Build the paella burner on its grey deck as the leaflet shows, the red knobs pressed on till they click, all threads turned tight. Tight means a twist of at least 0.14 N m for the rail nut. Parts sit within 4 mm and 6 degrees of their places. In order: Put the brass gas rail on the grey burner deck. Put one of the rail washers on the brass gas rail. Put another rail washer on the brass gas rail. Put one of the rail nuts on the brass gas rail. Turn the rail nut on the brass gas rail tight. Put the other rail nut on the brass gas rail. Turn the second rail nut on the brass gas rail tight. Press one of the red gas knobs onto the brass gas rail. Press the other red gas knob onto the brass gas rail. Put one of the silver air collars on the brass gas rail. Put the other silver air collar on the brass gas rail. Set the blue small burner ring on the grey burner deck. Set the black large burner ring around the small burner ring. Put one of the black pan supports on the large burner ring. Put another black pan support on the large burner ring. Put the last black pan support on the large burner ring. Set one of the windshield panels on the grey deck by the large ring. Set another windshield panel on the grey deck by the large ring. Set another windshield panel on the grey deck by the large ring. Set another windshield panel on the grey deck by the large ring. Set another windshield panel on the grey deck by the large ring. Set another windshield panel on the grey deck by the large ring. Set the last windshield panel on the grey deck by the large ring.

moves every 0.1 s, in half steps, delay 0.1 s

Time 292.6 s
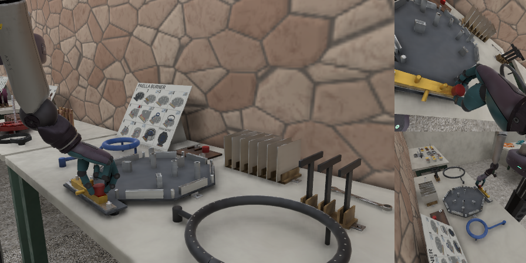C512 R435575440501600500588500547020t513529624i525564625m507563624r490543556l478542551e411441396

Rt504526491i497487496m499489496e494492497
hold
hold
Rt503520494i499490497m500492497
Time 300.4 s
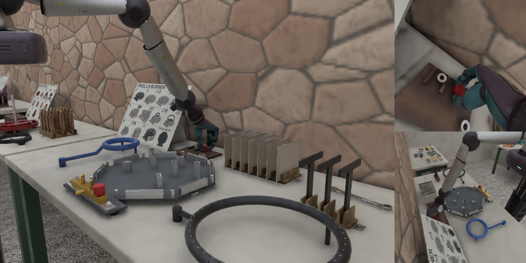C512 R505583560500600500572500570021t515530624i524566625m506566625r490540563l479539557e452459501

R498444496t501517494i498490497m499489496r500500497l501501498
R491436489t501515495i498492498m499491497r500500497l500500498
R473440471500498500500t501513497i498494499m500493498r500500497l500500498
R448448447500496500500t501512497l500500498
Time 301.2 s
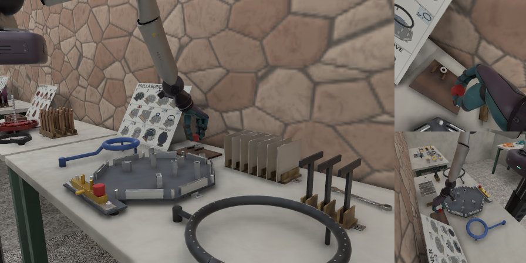C512 R493568548501600500570500572023t515528624i524566625m506565625r490541558l479541552e455440490

R383452383500490502500t500508498i500496499m500495498r500501499
R381454384500490502500i499497499r500502499
R379460384500490502500t500507498m500496498
R379466382500490500500m500496499r500501500
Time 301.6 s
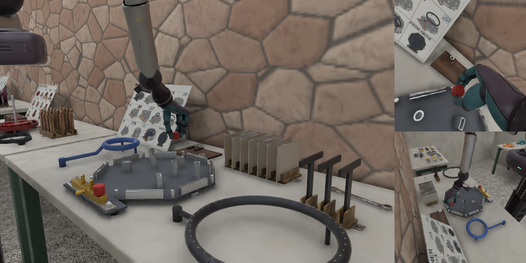C512 R475561529500600500566500575023t515528624i524566625m506565625r490543556l478542551e455430471

R379476382500490500500t501508498e475486376
R379482380500490500500t501511497i499495499m500494498e471494374
R379490380500492502500t501512497m499493497e465506371
R379496380500492502500e459510374
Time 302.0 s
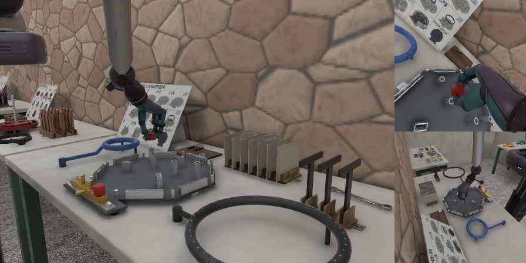C512 R456557511501600500562500578023t515528624i524566625m506566625r490543556l478542551e451426452

R377504382500492502500
R377510384500490502500
R377516384500490502500
R379520384500490500500
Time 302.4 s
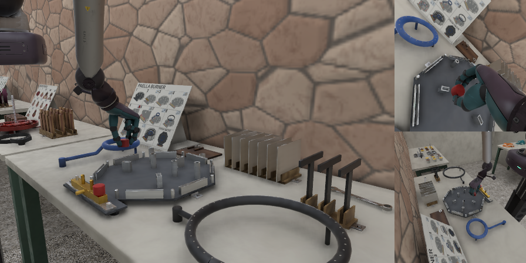C512 R437558492500600500558500581022t515528624i524566625m505565625r490543556l478542551e444429432

R379522384500492500500
R384524389500492500500e404532383
R400526406500492502500
R418532426
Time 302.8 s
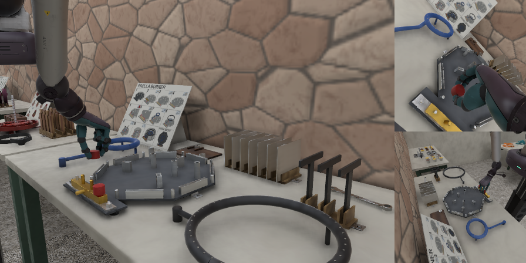C512 R419562474501600500555500584022t515528624i524566625m505565625r490543556l478542551e432434413

R447538453500496502500
R471542475
R487532489
hold
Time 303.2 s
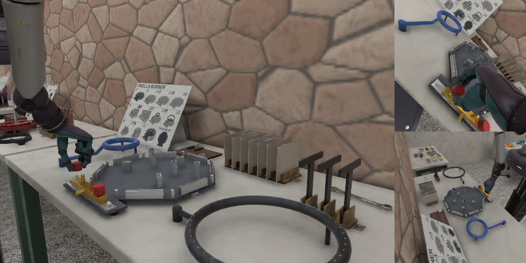C512 R411568466500600500553500585022t515528624i524566625m505565625r490543556l478542551e423440404

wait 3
R500498502
hold
hold
R500500502
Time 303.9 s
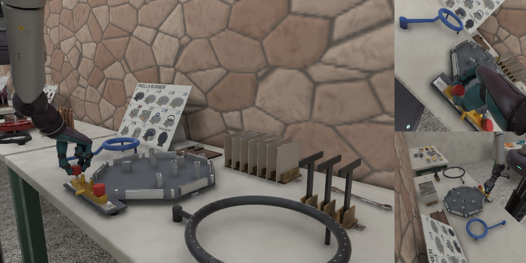C512 R410570466500600500553500585022t515528624i524566625m505565625r490543556l478542551e423442403

R500502502
R500504504
R500504504
R500506502
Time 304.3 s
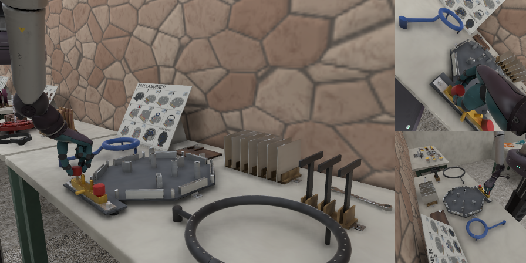C512 R411571466500600500553500585022t515528624i524566625m505565625r490543556l478542551e423443404

R500506502t500511497i499494498
R498510500
R498510500
R498510500t500513497
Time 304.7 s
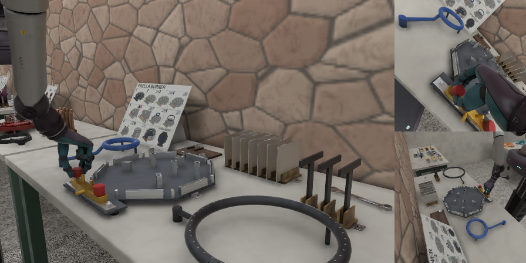C512 R411572466499600500553500585022t514528624i524565625m505565625r490543556l478542551e423444404

R500508500t500514497i499494499m501493498
Ri499493498
hold
Rt500511497i499495499m500493498
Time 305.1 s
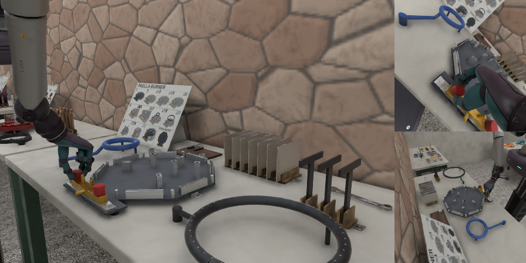C512 R411574466499600500553500585022t514529624i524565625m507566625r490543556l478542551e424446404

Rt500509498i499496499m499494498
Rt500507498i499497499m499495498
Rt500506498m500496498
R500500500t501514496i499493498m500492497r500499501l500500501
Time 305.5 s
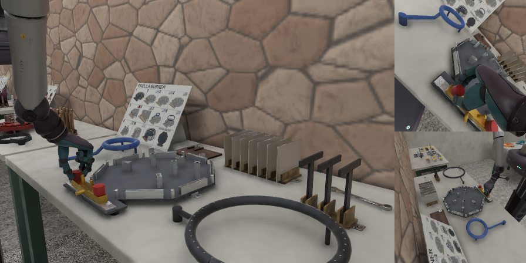C512 R411574466499600500553500585023t514528624i524566625m506565625r490543556l478542551e424446404

R500506500t502525492i499488497m500487495
R500510500t503532488i498484495m499484493
R500514500m499484493r499501499l501500500
R500516500t503532487m500484493
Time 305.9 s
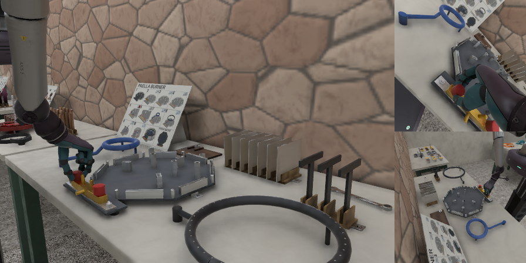C512 R411575466500600500553500585020t514529624i525564625m505564625r490542557l478542552e424447404

R500520500t504532487i497485495l500500499
R500522500
hold
hold
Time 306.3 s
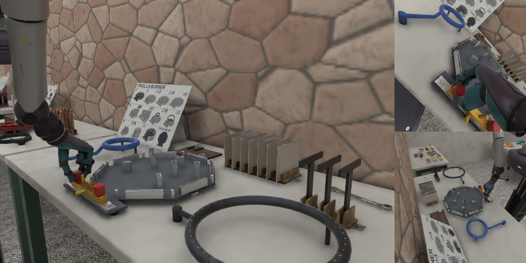C512 R411575466500600501553499585020t514529624i524563625m506564624r489543556l478542551e424448404

hold
R500510498
R500502498
R500496498
R500490498
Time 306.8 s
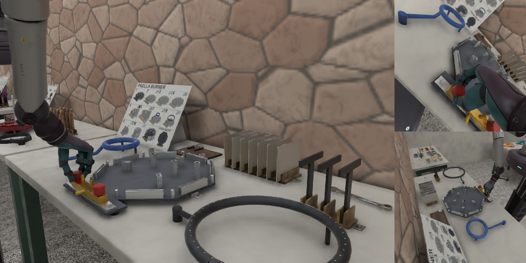C512 R411575466500600500553500585020t514529624i524563625m506564624r489543556l478542551e424448404

hold
Rt504531487i497486495m499485494
R500492500t504530488m499486494
Rt504529489i497487496
Rt504528490m500487495
Rt504527490
Rt502521493i498490497m500490496
Rt500507498i499496499m500496499
Rt500499500i500501500m500501500
Rt500497500i500503500m500503500
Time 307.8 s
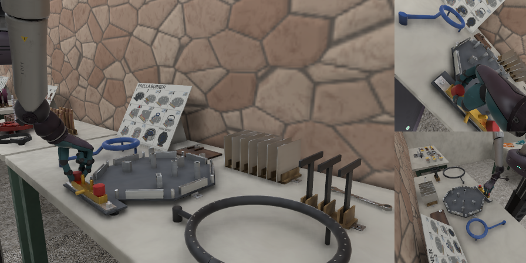C512 R411575466500600500552500585021t514528624i525565625m506564625r489543556l478542551e424447404

Rt500496500i500505500m500505500
Rt500490500i500511500m500511500r500498503l501498502
Rt501492500i499509500m500508500r501497504l500499503
Rt501496500i499504500r500498507l501498505
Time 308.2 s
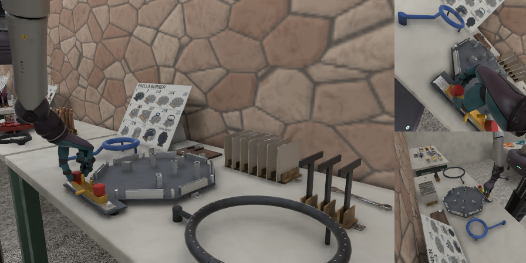C512 R411574466500600500553500585034t514522625i525571625m506571625r490542557l478541552e424446404

Rl500500504
Rr500500504
R498494500l500500502e493496495
R498478500r500500502
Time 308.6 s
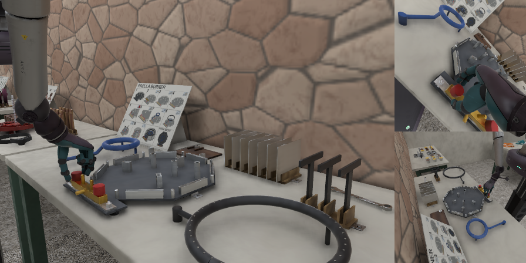C512 R411574466500600500553500585043t515518625i524575625m506575625r490540564l478540557e424446404

R500458502
R505446508l501500501
R518442516
R544446540l501500501
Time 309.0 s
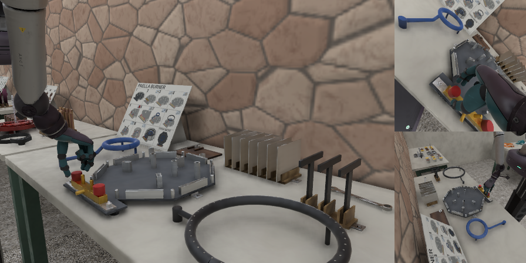C512 R411570466500600500553500585043t515518625i524575625m506575625r490540566l478540558e423442404

R573454563
R601458586
R619458602e574452597
R628458609
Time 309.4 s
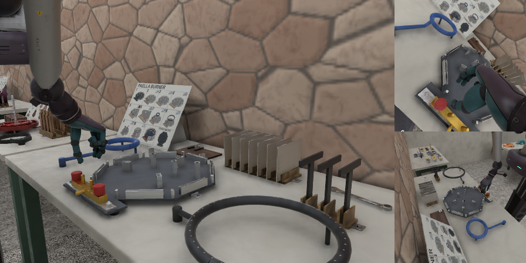C512 R421562474499600500553500585043t515518625i524575625m506575625r490540566l479540559e430433412

R631460615
R631466615
R633474617
R633484617
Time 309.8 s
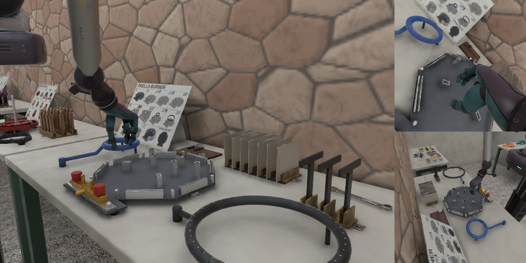C512 R441557491499600500552501585043t515518625i524575625m506575625r490540566l479540559e441426429

R633494617502498498500
R633504617
R632514615
R630526613
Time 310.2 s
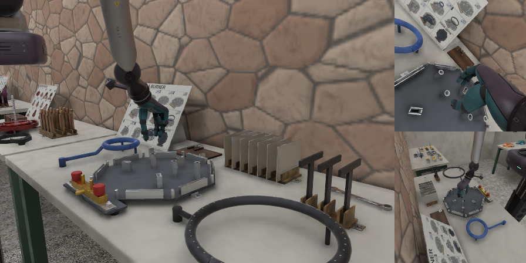C512 R463556509499600500552500586043t515518625i524575625m506575625r490540566l479540559e449425445

R630532613
R630538609
R626540608
R610542593
